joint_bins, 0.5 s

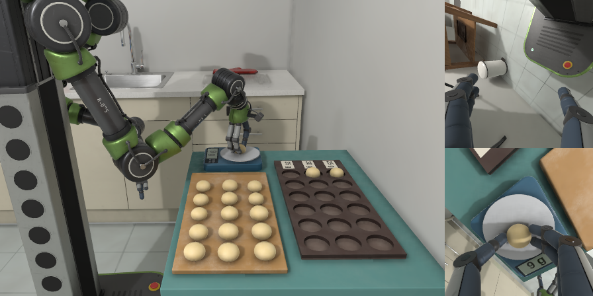R joints -29 15 111 17 -89 159, 501 46 909, 0 0 -100, -57 -82 0, 35, tips 0 -27 146, 12 24 147, -12 25 146. L joints -4 -52 126 0 -74 -71, 147 130 713, 16 -63 -76, -19 74 -65, 126, tips 0 75 145, 12 -74 147, -12 -74 147. Torso joints 577. Base. Camera 383 -1051 1351, 5 93 -38, 100 -6 -2

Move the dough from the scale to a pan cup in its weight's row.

138 136 128 134 118 122 32 128 132 127 128 126 127 128 124 127 128 128 128 128 128 128 255 128 128 128 128 128 128 128 128 128 128 128 128 128
